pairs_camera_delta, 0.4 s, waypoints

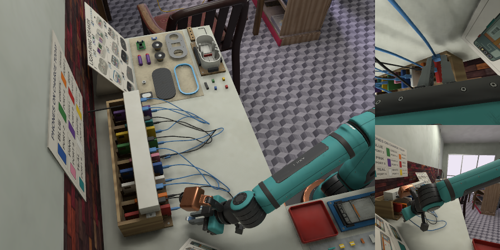R 21 312 1092, -69 31 66, -19 80 -57, 15. Camera 1964, -3 -59 -81

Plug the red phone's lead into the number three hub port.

position x=-2 y=-75 z=-65 rotation rx=-0.3 ry=-6.7 rz=-10.0 grip=-15
